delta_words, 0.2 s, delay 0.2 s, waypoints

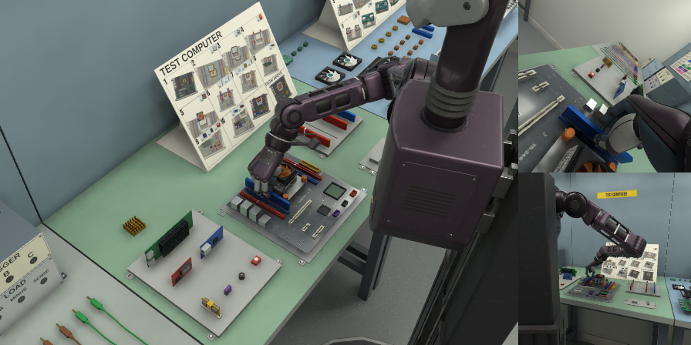R 24 993 899, -1 100 1, -61 0 -79, 2, tips 13 31 104, 20 46 105, 6 46 105, -8 35 47, -18 35 43. Base. Camera 1043, 0 72 70, 100 0 0

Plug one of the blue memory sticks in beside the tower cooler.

R right 3 down 9 away 3 tipaway 0 close 2t508544466i494475485m497477485r499501500l501499501 B500500500
